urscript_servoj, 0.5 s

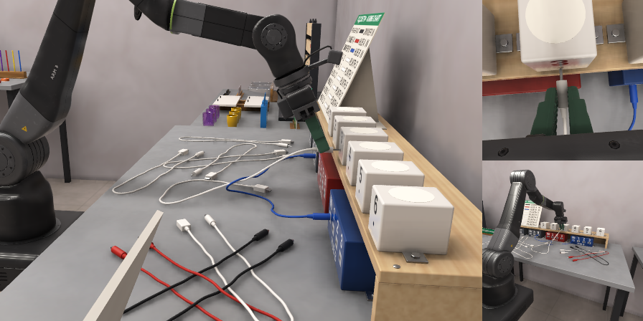R joints -1 37 64 -1 52 2, 723 -51 137, 45 0 -89, 0 -100 0, 11. Torso joints 299. Base. Camera 642 -938 362, -8 96 -28, 100 9 1
servoj([-0.0251, 0.6380, 1.1243, -0.0156, 0.9142, 0.0265])
rq_move(230)
set_torso([0.299])
set_base([0.000, 0.000, 0.0000])

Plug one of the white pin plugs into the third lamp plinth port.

servoj([-0.0239, 0.6863, 1.0459, -0.0143, 0.9438, 0.0260])
rq_move(237)
